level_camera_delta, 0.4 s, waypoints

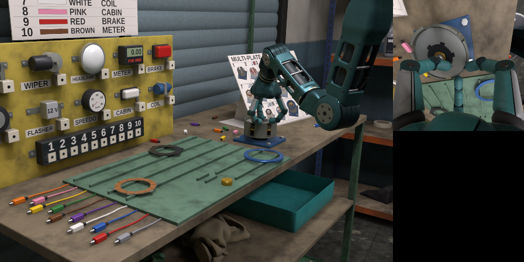R 224 340 1365, 1 100 9, 17 8 -98, 30, tips 0 -25 136, 20 11 136, -19 11 136. Base. Camera 414, 0 26 97, 100 -1 0

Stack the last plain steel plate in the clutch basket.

R500500500500500500520t500488500i507504500m492505501
